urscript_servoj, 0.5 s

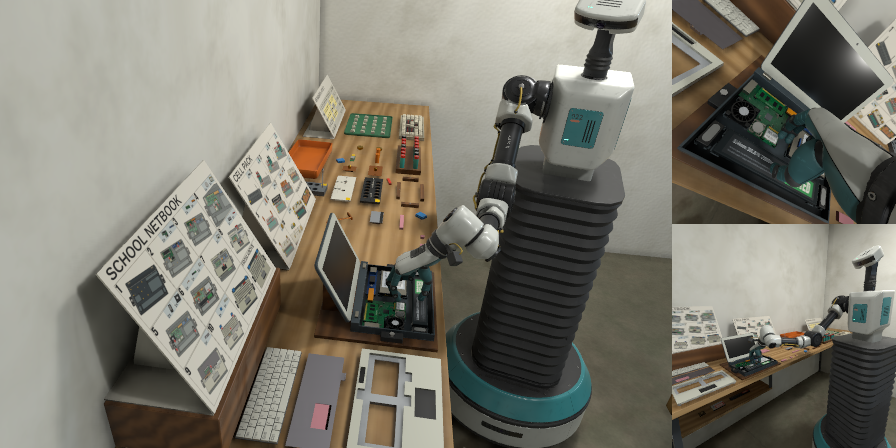R joints 48 0 56 -33 -90 72, 618 -319 42, -1 5 -100, 26 -97 -5, 39, tips 14 19 124, 23 74 125, 7 74 125, -10 40 65, -21 39 60. Torso joints 311. Base. Camera 1617 -134 810, -81 -31 -50, -38 93 3
servoj([0.8376, -0.0074, 0.9783, -0.5816, -1.5787, 1.2609])
rq_move(150)
set_thumb([0.014, 0.019, 0.124])
set_index([0.023, 0.074, 0.125])
set_middle([0.007, 0.074, 0.125])
set_ring([-0.010, 0.040, 0.065])
set_little([-0.021, 0.039, 0.060])
set_torso([0.311])
set_base([0.000, 0.000, 0.0000])

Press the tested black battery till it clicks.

servoj([0.8328, -0.0057, 0.9175, -0.5797, -1.5269, 1.2938])
rq_move(152)
set_thumb([0.015, 0.020, 0.124])
set_base([0.000, 0.000, 0.0002])
